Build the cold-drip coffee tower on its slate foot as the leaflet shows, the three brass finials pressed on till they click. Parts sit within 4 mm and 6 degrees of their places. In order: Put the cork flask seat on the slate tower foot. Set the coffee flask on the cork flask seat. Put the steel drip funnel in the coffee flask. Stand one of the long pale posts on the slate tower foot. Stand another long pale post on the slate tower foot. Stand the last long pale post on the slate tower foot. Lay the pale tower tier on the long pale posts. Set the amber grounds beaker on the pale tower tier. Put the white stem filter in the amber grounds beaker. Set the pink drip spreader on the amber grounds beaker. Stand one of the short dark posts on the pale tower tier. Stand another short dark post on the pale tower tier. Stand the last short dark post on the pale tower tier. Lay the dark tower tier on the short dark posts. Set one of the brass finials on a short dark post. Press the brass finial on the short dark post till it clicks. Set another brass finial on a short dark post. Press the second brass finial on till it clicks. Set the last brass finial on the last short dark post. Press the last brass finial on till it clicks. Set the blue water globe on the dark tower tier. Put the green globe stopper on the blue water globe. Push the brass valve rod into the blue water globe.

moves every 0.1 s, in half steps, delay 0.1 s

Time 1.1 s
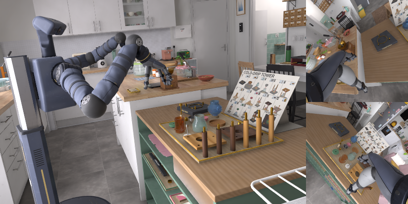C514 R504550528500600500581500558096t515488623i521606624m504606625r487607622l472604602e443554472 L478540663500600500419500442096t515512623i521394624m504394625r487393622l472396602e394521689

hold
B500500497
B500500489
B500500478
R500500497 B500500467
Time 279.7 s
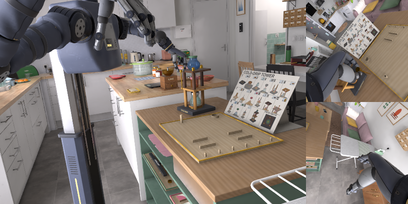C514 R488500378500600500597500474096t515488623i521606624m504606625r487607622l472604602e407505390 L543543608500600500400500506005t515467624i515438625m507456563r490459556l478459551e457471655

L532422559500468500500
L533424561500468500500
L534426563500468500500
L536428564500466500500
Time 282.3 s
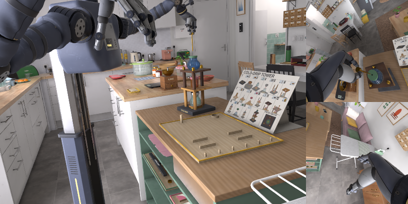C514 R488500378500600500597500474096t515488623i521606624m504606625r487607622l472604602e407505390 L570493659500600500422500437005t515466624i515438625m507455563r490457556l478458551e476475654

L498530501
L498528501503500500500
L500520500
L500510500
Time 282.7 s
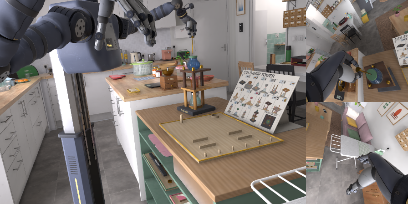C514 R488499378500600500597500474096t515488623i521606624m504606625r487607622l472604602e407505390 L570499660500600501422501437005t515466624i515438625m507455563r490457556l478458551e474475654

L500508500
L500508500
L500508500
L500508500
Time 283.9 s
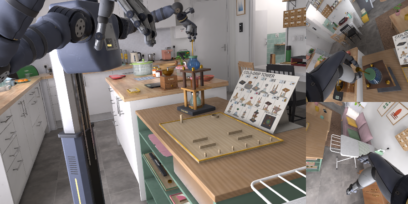C514 R488500378500600500597500474096t515488623i521606624m504606625r487607622l472604602e407505390 L570505659500600502422501437005t515466624i516438625m507455563r490457556l478458551e472474655

L498538501
L500546500
L500550500
L499550498
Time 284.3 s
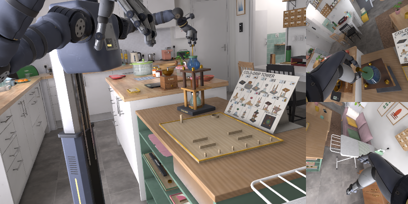C514 R488500378500600500597500474096t515488623i521606624m504606625r487607622l472604602e407505390 L570513660500600502422501437005t515466624i516438625m507455563r490457556l478458551e471473655

L499548498
L500540500
L500532500
L500520500
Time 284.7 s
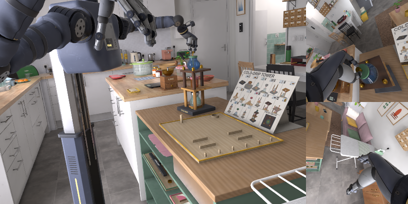C514 R488500378500600500597500474096t515488623i521606624m504606625r487607622l472604602e407505390 L570524659500600502422501437005t515466624i516438625m507455563r490457556l478458551e470473655

L500514500
hold
hold
hold
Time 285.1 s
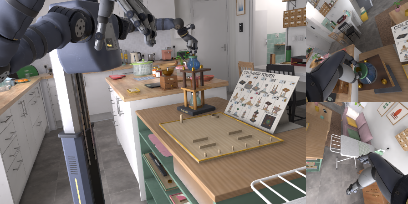C514 R488500378500600500597500474096t515488623i521606624m504606625r487607622l472604602e407505390 L570527659500600502422501437005t515466624i516438625m507455563r490457556l478458551e470473655

L500500500t501495499i501505499
Lt500501500i500501500
L500498500t500502500i500499500
Lt500503500i500497500
L500496500t500503500i500496500
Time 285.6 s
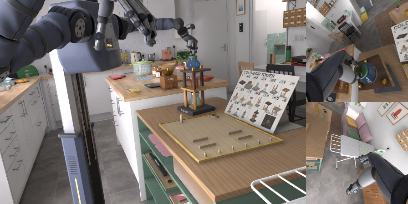C514 R488500378500600500597500474096t515488623i521606624m504606625r487607622l472604602e407505390 L570527659500600502422501437007t515469624i516437625m507455563r490457556l478458551e470473655

L500494500t500508500i500492500m500501503r500501502l500501501
L500486500t500515500i499486500m500500506r500503503l501503503
L497476500m500502507r500502506l501502505
L487460498t500509500m499500506r500501504
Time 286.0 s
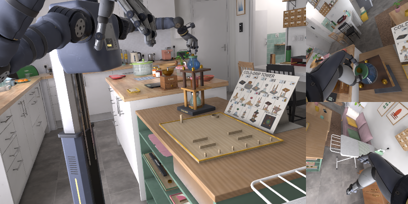C514 R488500378500600500597500474096t515488623i521606624m504606625r487607622l472604602e407505390 L570525659500600502422501437024t515479624i516426625m507456567r490459558l478460553e470473655

L474446491m499500505l500500502e476500502
L444448480i500499500r500500502l500500502
L416462472m500500502
L401478466r500500502
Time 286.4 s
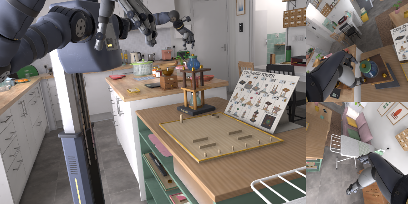C514 R488500378500600500597500474096t515488623i521606624m504606625r487607622l472604602e407505390 L561515656500600502422501437032t514485624i515421625m506456573r490460562l478461557e464472655

L397492464r500500502l500500502
L397506464498502501500r500500502
L404514466r500500502e404494476
L419524472l501500501
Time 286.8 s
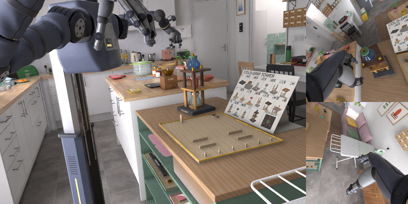C514 R488500378500600500597500474096t515488623i521606624m504606625r487607622l472604602e407505390 L539514649500600502422502437032t514486624i515421625m506457574r490460565l478461559e443467652

L437532478
L463532487
L485526494498500501500
L496516498
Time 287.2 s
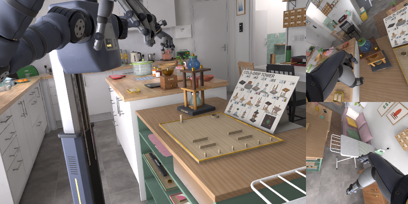C514 R488499378500600500597500474096t515488623i521606624m504606625r487607622l472604602e407505390 L527519645500600502422501438032t514486624i515421625m506457574r490460566l479461559e429467647

hold
L500500500
hold
hold
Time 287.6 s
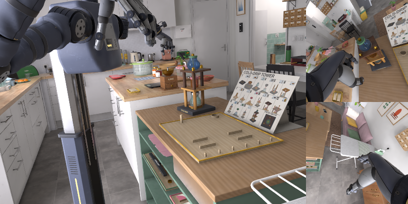C514 R488499378500600500597500474096t515488623i521606624m504606625r487607622l472604602e407505390 L527521644500600501422501437032t514486624i515421625m506457574r490460566l479461559e429467647

hold
hold
hold
hold
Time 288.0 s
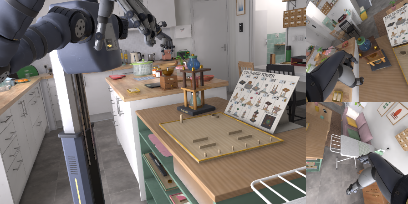C514 R488500378500600500597500474096t515488623i521606624m504606625r487607622l472604602e407505390 L527521644500600501422501437032t514486624i515421625m506457574r490460566l479461559e429467647

hold
hold
hold
hold
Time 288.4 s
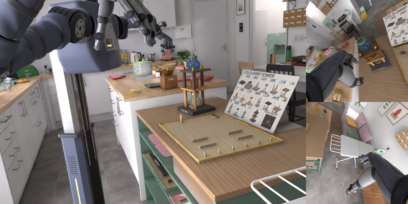C514 R488500378500600500597500474096t515488623i521606624m504606625r487607622l472604602e407505390 L527521644500600501422501437032t514486624i515421625m506457574r490460566l479461559e429467647

done
